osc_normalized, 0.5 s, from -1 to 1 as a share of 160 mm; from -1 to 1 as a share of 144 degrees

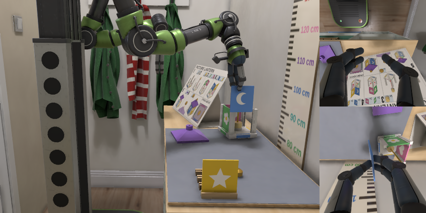R 564 -96 236, 17 9 -98, -15 99 6, 0, tips 0 -8 144, 12 7 146, -12 7 146. L 273 304 253, 1 0 -100, 9 100 0, 41, tips 0 30 145, 12 -28 147, -12 -28 146. Base. Camera 277 -1116 395, 0 97 -23, 100 1 1

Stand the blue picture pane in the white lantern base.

[0.148, 0.297, 0.021, 0.002, 0.000, 0.009, 1.00, 0.000, 0.000, 0.000, 0.000, 0.000, 0.000, 0.000, 0.000, 0.000, 0.000, 0.002, 0.000, 0.000, 0.000, 0.000, 0.35, 0.000, 0.000, 0.000, 0.000, 0.000, 0.000, 0.000, 0.000, 0.000, 0.000, 0.000, 0.000]
